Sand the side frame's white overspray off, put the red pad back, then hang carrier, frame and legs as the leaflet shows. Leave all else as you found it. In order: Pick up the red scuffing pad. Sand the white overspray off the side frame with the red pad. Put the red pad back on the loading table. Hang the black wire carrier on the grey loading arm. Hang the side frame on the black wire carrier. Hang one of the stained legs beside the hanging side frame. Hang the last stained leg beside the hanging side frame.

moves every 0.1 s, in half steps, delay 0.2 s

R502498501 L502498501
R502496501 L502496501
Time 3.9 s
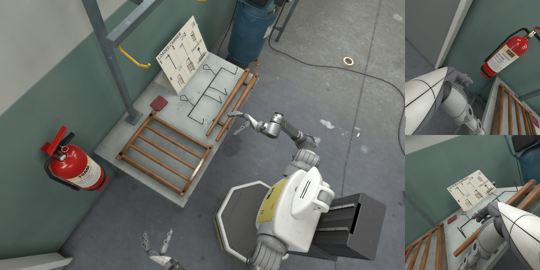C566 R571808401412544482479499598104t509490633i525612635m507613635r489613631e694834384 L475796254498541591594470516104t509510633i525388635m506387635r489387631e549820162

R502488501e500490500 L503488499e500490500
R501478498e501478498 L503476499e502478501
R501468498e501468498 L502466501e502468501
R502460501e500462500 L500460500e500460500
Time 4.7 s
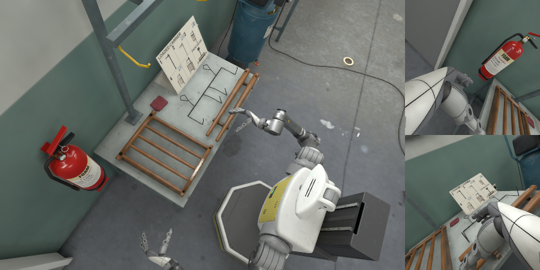C566 R571797401412544482479499598104t509490633i525612635m507613635r489613631e693825385 L475785254498541591594470516104t509510633i525388635m506387635r489387631e549811162

R500460500e501460498 L502460501e499462502
R502460501e501460496 L502460501e502460501
R503458499e501458498 L502456501e500458500
R503456499e500458500 L503454499e498458499
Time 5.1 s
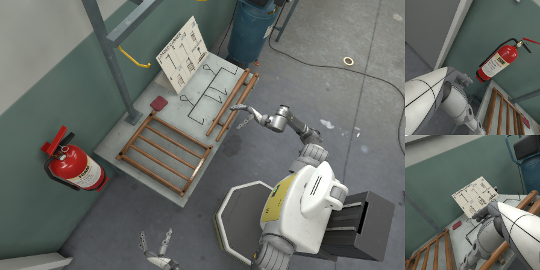C566 R570786402412544482479499598104t509490633i525612635m507613635r489613631e693813385 L475774254498541591594470516104t509510633i525388635m506387635r489387631e548798161

R502458501e500458500 L503458499e500460500
R502458501e500460500 L502458501e500460500
R503458499e499460502 L502456501e499460502
R501460498e500460500 L500460500e500462500
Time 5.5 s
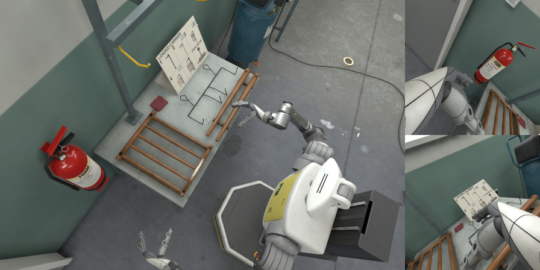C566 R571777401412544482479499598104t509490633i525612635m507613635r489613631e693804386 L475765254498541591594470516104t509510633i525388635m506387635r489387631e548789161

R500460500e501460498 L503460499e502460501
R502458501e501458498 L503458499e500458500
R502456501e500458500 L502456501e500458500
R502456501e500458500 L502456501e498458499
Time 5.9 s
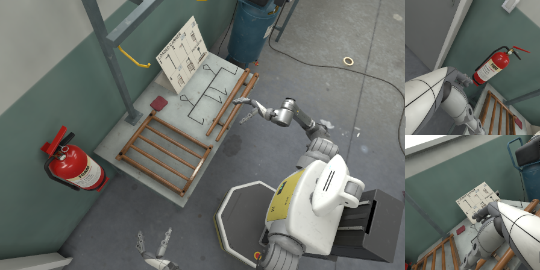C566 R570768401412544482479499598104t509490633i525612635m507613635r489613631e693795385 L475756254498541591594470516104t509510633i525388635m506387635r489387631e548780161

R503458499e500458500 L502456501e500458500
R503458499e500460500 L503458499e500460500
R503462499e501462496 L503462499e502462501
R502470501e504466489 L503470499e508468502
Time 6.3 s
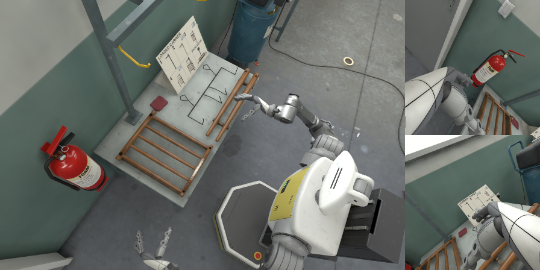C566 R571759401412544482479499598104t509490633i525612635m507613635r489613631e693786385 L475747254498541591594470516104t509510633i525388635m506387635r489387631e548771161

R502482501e503478490 L502480501e505480504
Re501492498
hold
hold
